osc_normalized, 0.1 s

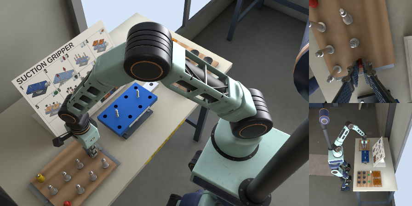R 466 220 850, 0 0 -100, 99 -15 0, 12. Base. Camera 43 483 1794, 29 -50 -82, -86 -51 0

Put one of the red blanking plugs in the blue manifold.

[0.000, 0.000, 0.037, 0.000, 0.000, 0.000, 1.00, 0.000, 0.000, 0.000]
